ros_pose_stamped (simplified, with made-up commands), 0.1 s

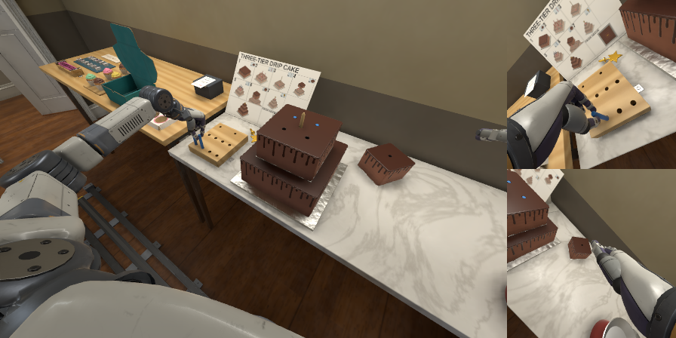R 489 -300 324, -1 5 -100, 100 5 -1, 28, tips 56 104 74, 26 139 102, 4 153 102, -18 145 98, -40 123 85. L 621 454 104, 1 0 -100, -97 25 -1, 2, tips 15 -33 125, 16 -57 126, 6 -43 74, -10 -40 66, -21 -39 59. Base. Camera 123 28 592, 62 24 -74, 36 -93 0
right_pose: {position: {x: 0.4885, y: -0.3004, z: 0.3238}, orientation: {x: -0.690, y: -0.723, z: -0.015, w: 0.022}}
right_gripper: {position: 0.0277}
right_thumb: {thumb_x: 0.0557, thumb_y: 0.1036, thumb_z: 0.0739}
right_index: {index_x: 0.0260, index_y: 0.1394, index_z: 0.1019}
right_middle: {middle_x: 0.0041, middle_y: 0.1533, middle_z: 0.1020}
right_ring: {ring_x: -0.0178, ring_y: 0.1448, ring_z: 0.0976}
right_little: {little_x: -0.0401, little_y: 0.1226, little_z: 0.0852}
left_pose: {position: {x: 0.6214, y: 0.4537, z: 0.1039}, orientation: {x: -0.614, y: 0.789, z: -0.001, w: 0.004}}
left_gripper: {position: 0.0021}
left_thumb: {thumb_x: 0.0151, thumb_y: -0.0329, thumb_z: 0.1249}
left_index: {index_x: 0.0160, index_y: -0.0569, index_z: 0.1264}
left_middle: {middle_x: 0.0062, middle_y: -0.0431, middle_z: 0.0740}
left_ring: {ring_x: -0.0101, ring_y: -0.0400, ring_z: 0.0661}
left_little: {little_x: -0.0212, little_y: -0.0394, little_z: 0.0592}
base: {forward: 0.0000, left: 0.0000, turn_left: 0.000}

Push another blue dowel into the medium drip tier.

right_pose: {position: {x: 0.4886, y: -0.3004, z: 0.3237}, orientation: {x: -0.690, y: -0.723, z: -0.015, w: 0.022}}
right_gripper: {position: 0.0284}
right_thumb: {thumb_x: 0.0558, thumb_y: 0.1036, thumb_z: 0.0740}
right_index: {index_x: 0.0263, index_y: 0.1436, index_z: 0.0966}
right_middle: {middle_x: 0.0041, middle_y: 0.1532, middle_z: 0.1020}
right_ring: {ring_x: -0.0180, ring_y: 0.1447, ring_z: 0.0970}
right_little: {little_x: -0.0402, little_y: 0.1226, little_z: 0.0851}
left_pose: {position: {x: 0.6213, y: 0.4537, z: 0.1034}, orientation: {x: -0.614, y: 0.790, z: 0.000, w: 0.003}}
left_gripper: {position: 0.0000}
left_thumb: {thumb_x: 0.0162, thumb_y: -0.0393, thumb_z: 0.1223}
left_index: {index_x: 0.0171, index_y: -0.0514, index_z: 0.1237}
left_middle: {middle_x: 0.0062, middle_y: -0.0431, middle_z: 0.0715}
left_ring: {ring_x: -0.0101, ring_y: -0.0400, ring_z: 0.0636}
left_little: {little_x: -0.0212, little_y: -0.0393, little_z: 0.0572}
base: {forward: 0.0000, left: 0.0001, turn_left: 0.000}
